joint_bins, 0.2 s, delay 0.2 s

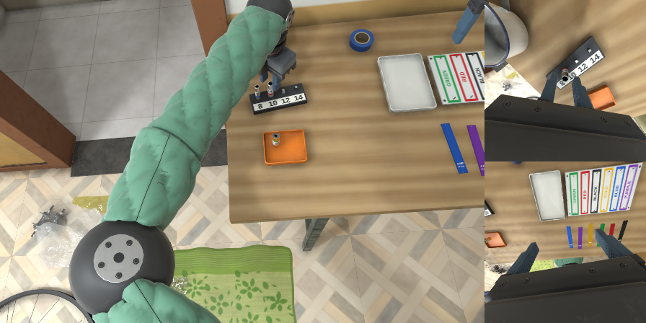R joints 102 34 -89 87 -81 98 -127, 867 -142 251, 0 0 -100, 0 -100 0, 110. L joints 101 33 -109 71 103 -80 -17, 975 246 76, 1 0 -100, -80 -60 0, 29. Torso joints 592. Camera 473 342 779, 40 1 -92, -17 -98 -8

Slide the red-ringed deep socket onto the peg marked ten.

128 128 128 128 128 128 128 255 132 128 127 127 131 126 127 68 129
